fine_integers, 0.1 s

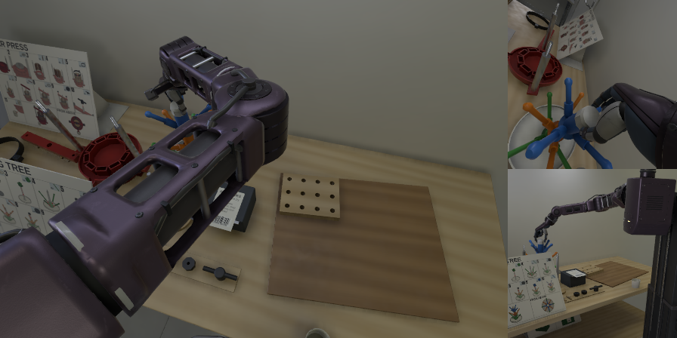R 484 -514 266, -2 -1 -100, 99 -11 -2, 20, tips 11 18 104, 13 63 105, 5 37 54, -8 34 49, -18 34 45. Base. Camera -45 -307 747, 44 -36 -83, -69 -72 -5
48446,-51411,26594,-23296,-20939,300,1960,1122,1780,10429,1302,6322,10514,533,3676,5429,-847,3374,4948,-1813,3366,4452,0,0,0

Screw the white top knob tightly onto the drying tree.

48525,-51259,26614,-26932,-15981,206,436,1514,3273,10080,1394,4811,10160,533,3777,5251,-851,3466,4775,-1794,3405,4356,-13,-6,-2
